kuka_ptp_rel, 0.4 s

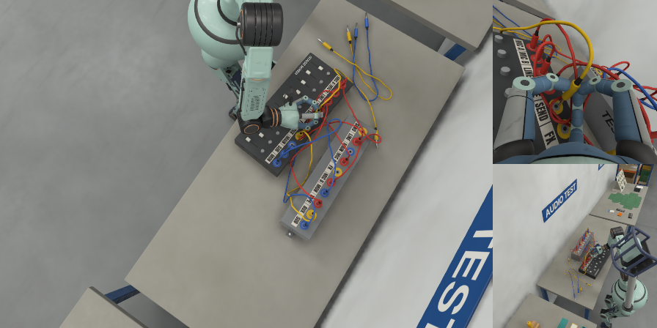R joints 54 45 113 82 87 -78, 411 -201 967, 72 67 -19, 69 -72 8, 8, tips 0 -15 132, 7 8 130, -5 8 130. Torso joints 277. Base. Camera 433 -694 2143, -11 17 -98, 84 54 0

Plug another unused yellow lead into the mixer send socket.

PTP_REL {A1 -0.06, A2 -0.05, A3 0.19, A4 0.06, A5 -0.03, A6 -0.13}
GRIP(0.0)
